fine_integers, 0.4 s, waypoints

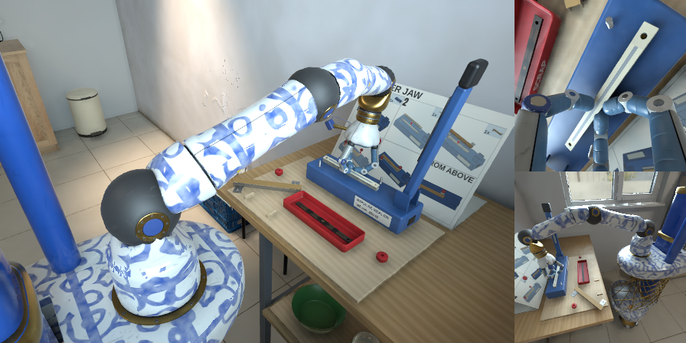R 645 67 837, -20 1 -98, 98 -1 -20, 11, tips 0 -16 133, 10 7 130, -10 7 130. Base. Camera -44 -425 1355, 50 68 -54, 80 -60 -1
64475,6676,83741,-21201,-21036,1972,1086,0,-1648,13294,1001,678,13040,-961,673,13045,0,0,0

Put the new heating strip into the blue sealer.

64476,6665,83507,-21201,-21044,1969,1012,0,-1547,13138,1196,676,13086,-1143,669,13078,1,-1,0
